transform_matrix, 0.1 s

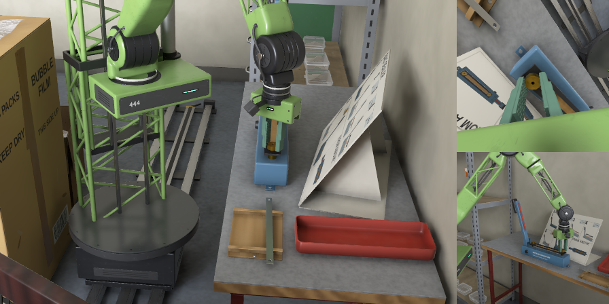R 793 -1 85, 0 0 -100, -92 -38 0, 25. Base. Camera 1802 -841 757, -72 51 -46, 57 82 2
matrix: 0.384 -0.923 -0.001 0.793 -0.923 -0.384 -0.002 -0.001 0.001 0.002 -1.000 0.085; gripper: 0.025
base: 0.000 0.000 0.000

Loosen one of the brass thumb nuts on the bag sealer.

matrix: 0.677 -0.736 -0.001 0.793 -0.736 -0.677 -0.002 -0.001 0.001 0.002 -1.000 0.085; gripper: 0.015
